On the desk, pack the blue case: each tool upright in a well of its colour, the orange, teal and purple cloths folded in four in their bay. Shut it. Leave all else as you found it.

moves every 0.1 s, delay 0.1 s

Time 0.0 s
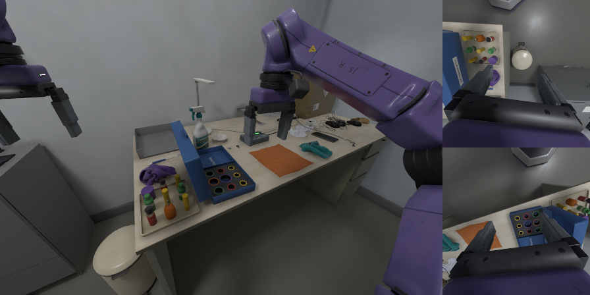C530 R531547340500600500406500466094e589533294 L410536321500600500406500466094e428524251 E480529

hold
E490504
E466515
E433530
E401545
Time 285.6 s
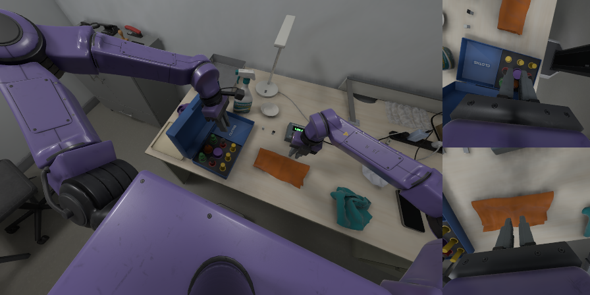C563 R580650318500600499592499461016e622583247 L506619332531594487462500408016e412540319 E525562

R503546514
R502542511501502500500
R501534507
R501528504e493517502
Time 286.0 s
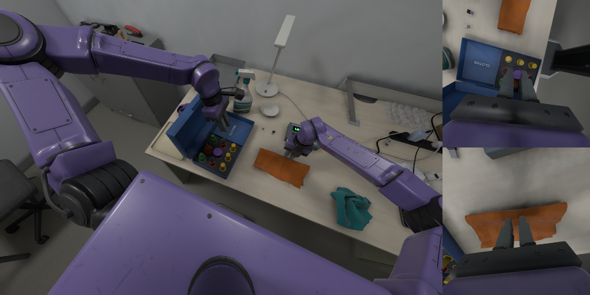C563 R581665323500600500591500459016e618590250 L506619332531594487462500408016e412540319 E525562

R500523502
R500520501
R500516500
R500511499
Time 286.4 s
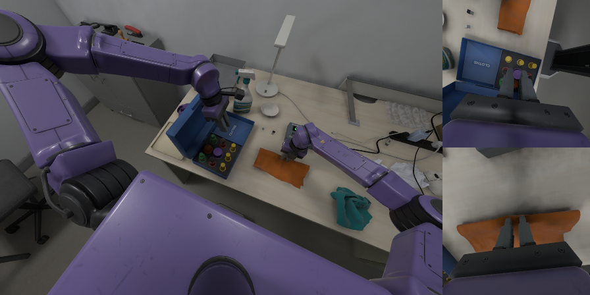C563 R581673324500600500591500458016e616595251 L506619332531594487462500408016e412540319 E525562

hold
hold
hold
R500500500
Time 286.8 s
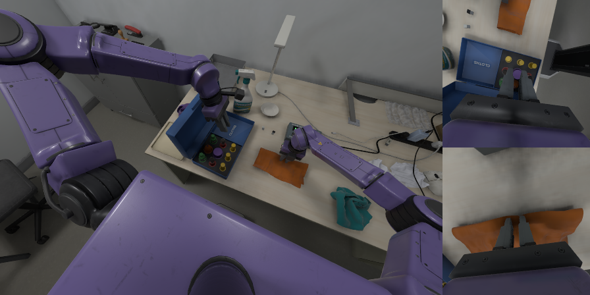C563 R581676324500600500591500459016e615596251 L506619332531594487462500408016e412540319 E525562

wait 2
R500498500
R499495500
R497486500
R494479500500500500503
R487475501
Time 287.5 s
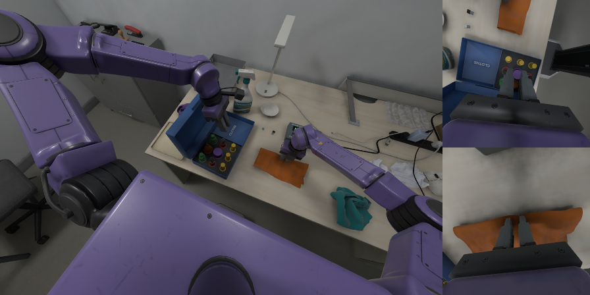C563 R581675324500600500591500459016e616595251 L506619332531594487462500408016e412540319 E525562

R478478501499500499507
R467484502499500498500
R457491502498500497507
R451494503
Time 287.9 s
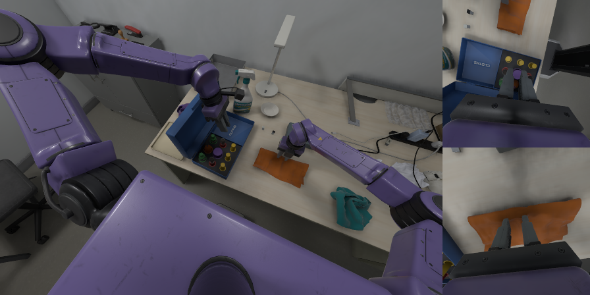C563 R575667324501600500591499459026e615592254 L506619332531594487462500408016e412540319 E525562

R449496503498500497507
R451497503499500497500
R455498502499500497500
R466499501
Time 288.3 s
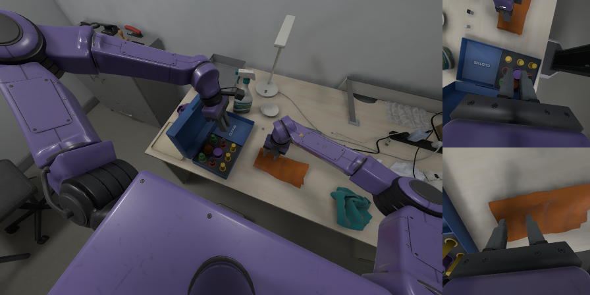C563 R559666325505600498591495459040e607592262 L506619332531594487462500408016e412540319 E525562

R479499501
R490499501
hold
hold
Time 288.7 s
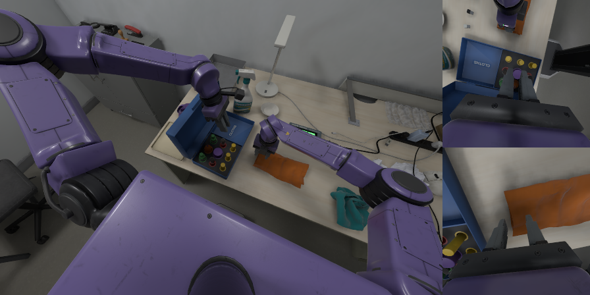C563 R550666326506600497591493459040e602592267 L506619332531594487462500408016e412540319 E525562

hold
hold
R500503500
R501506499500501500500
R501513499
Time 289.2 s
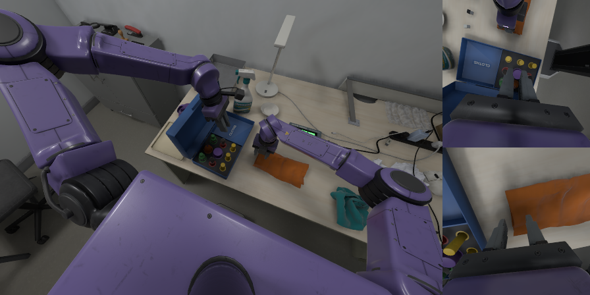C563 R550666326506600497591493458040e602592267 L506619332531594487462500408016e412540319 E525562

R502519499500502501500
R502524499500502501500
R502525499501502501500e498517495
R501520499501502501500e498515495 Le500498499
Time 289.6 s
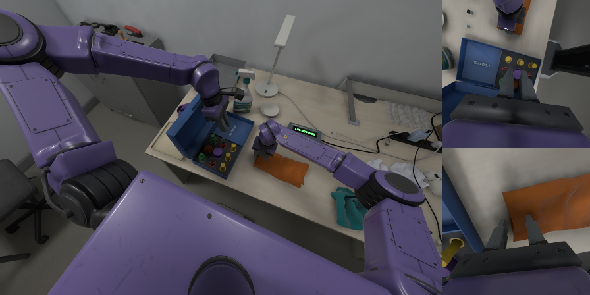C563 R551672326505600497590494457040e601595266 L506619332531594487462500408016e412540319 E525562

R501514499
R501507499
hold
hold
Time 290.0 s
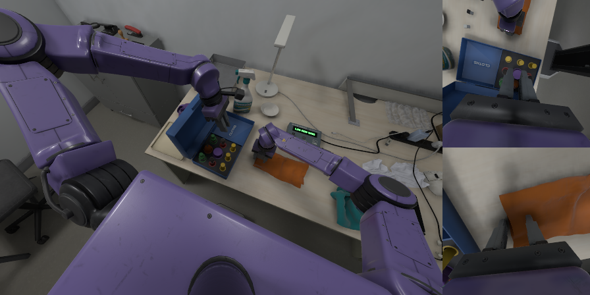C563 R551676325505600498589495455040e601599265 L506619332531594487462500408016e412540319 E525562

hold
R501501499500500500494
R502501499499500499488
R504500498
R504500498499500498494
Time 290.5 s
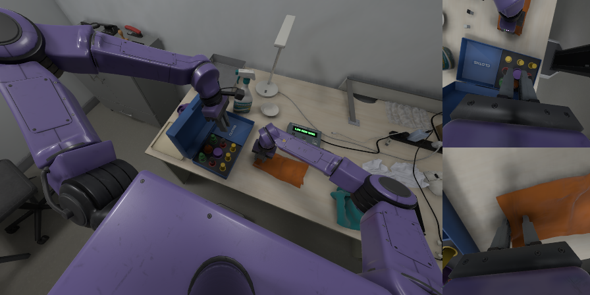C563 R551676325505600498589494455028e601599265 L506619332531594487462500408016e412540319 E525562

R505500498499500498500
R504500498499500498495
R505500498499500497500
R504500498498500497494
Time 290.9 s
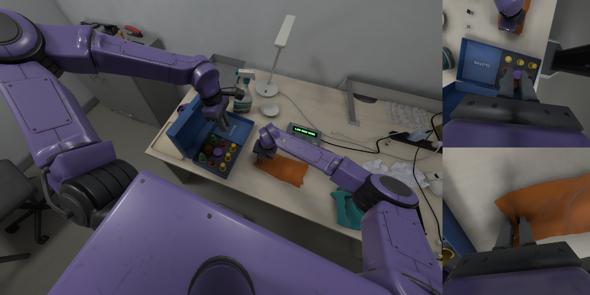C563 R553676324507600496589492455017e601598265 L506619332531594487462500408016e412540319 E525562

R504500498498500496500
R504500498497500495496
R504501498497500493500
R504501498496500492500
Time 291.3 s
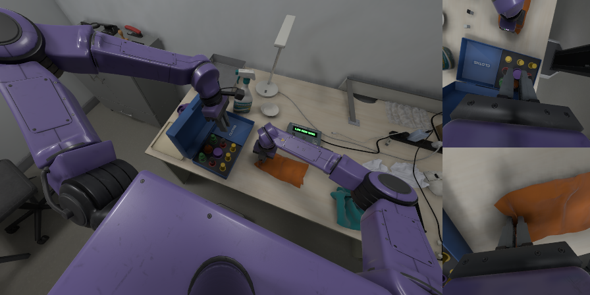C563 R554676324512599494589487456010e600597266 L506619332531594487462500408016e412540319 E525562

R504501498497500493500
hold
hold
R502502499499500499495
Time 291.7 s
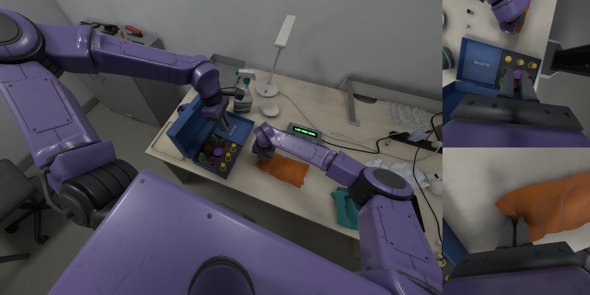C563 R555676323518598491588480456010e598596269 L506619332531594487462500408016e413540319 E525562

hold
hold
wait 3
R502500499
R503498499500500501500
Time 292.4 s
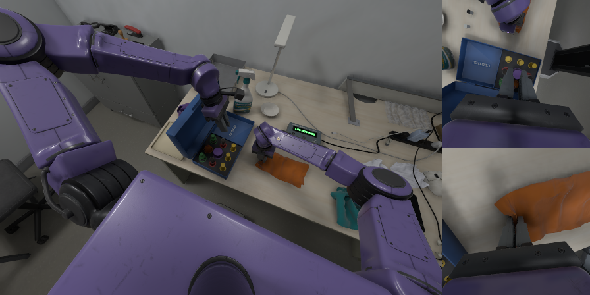C563 R555676323519598491588479456009e597596269 L506619332531594487462500408016e412540319 E525562

R504492498501500502500
R506485498502500504500
R507479497503500505500
R510476496503500506500
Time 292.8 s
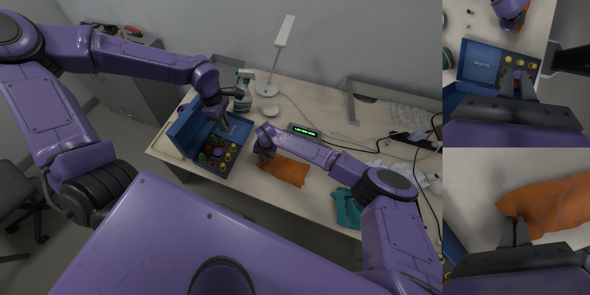C563 R555674323517598492588481456009e600595268 L506619332531594487462500408016e412540318 E525562

R512475494503500506500
R515476493503500507500
R517476492503500507500
R518477491503500507500
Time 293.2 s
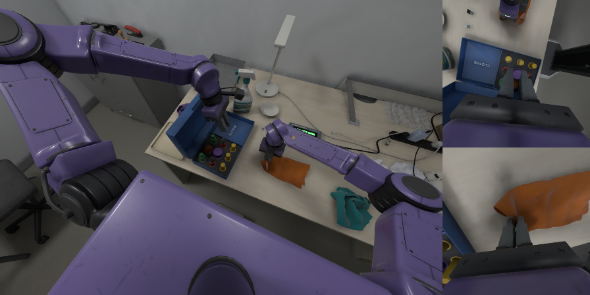C563 R559666321510599495589489456009e607591263 L506619332531594487462500408016e412540319 E525562

R518479491503500507500
R519481490504500508500
R521484490504500509500
R522487489504500510500
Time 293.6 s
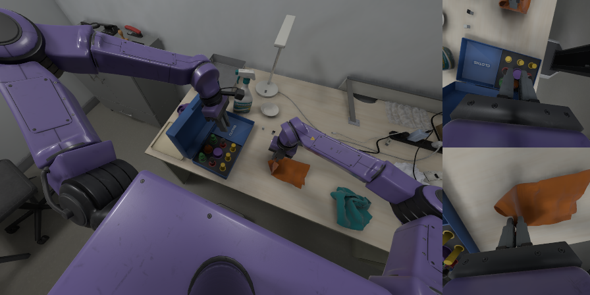C563 R565659318502600499590498455009e616589254 L506619332531594487462500408016e412540319 E525562

R522490489504500510500
R520493490504500509500
R515495493503500506500
R509497495502500504500
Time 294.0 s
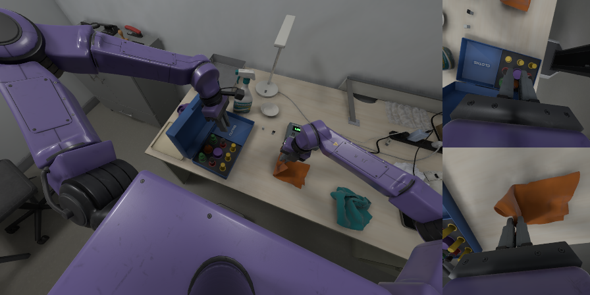C563 R572655315491599504589510456009e622588243 L506619332531594487462500408016e412540319 E525562

hold
hold
hold
hold
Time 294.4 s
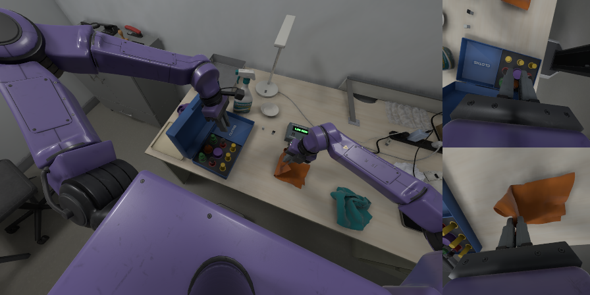C563 R574655314488599506589514456009e624588239 L506619332531594487462500408016e412540319 E525562

R501500500
R502501499501501502500
R506503497502501505500
R510504495504500508500
R515506492506500511500
R518507491507500513500
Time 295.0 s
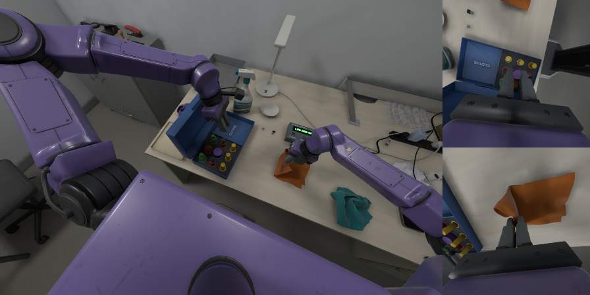C563 R576655313483598508588518456009e626589236 L506619332531594487462500408016e412540318 E525562

R519508490507500514500
R519508490507500515500
R519510490507500515500
R518512491507500514500
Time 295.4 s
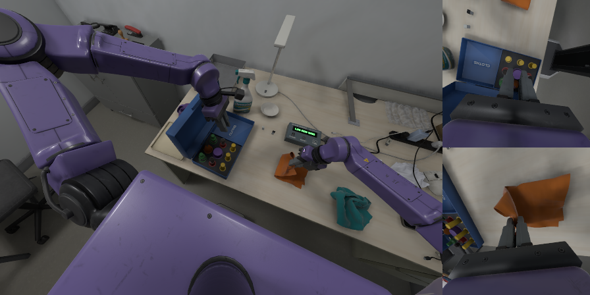C563 R581658310469594515584535458009e628591225 L506619332531594487462500408016e412540319 E525562

R518513491507500514500e501507472
R518514492507500513500
R518515492507501513500
R517516492507501513500
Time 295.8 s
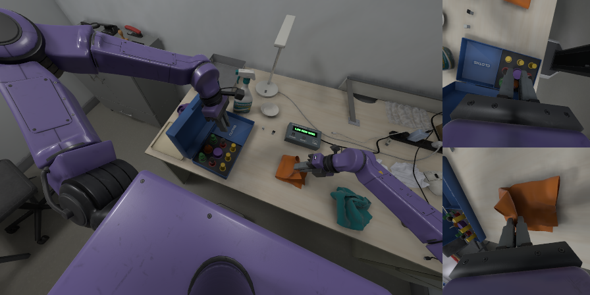C563 R587662307454586522577551462009e629593216 L506619332531594487462500408016e412540319 E525562

R516517492507501513500
R515517493506500512500
R513517493506500511500
R511515495505500509500
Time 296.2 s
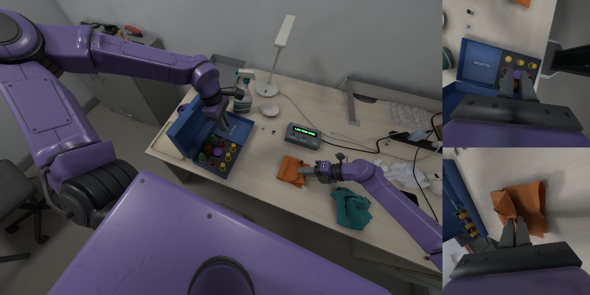C563 R593667304443577529569564465008e628595211 L506619332531594487462500408016e412540319 E525562

R508511496504500507500
R505507497
R502503499501500502500
hold
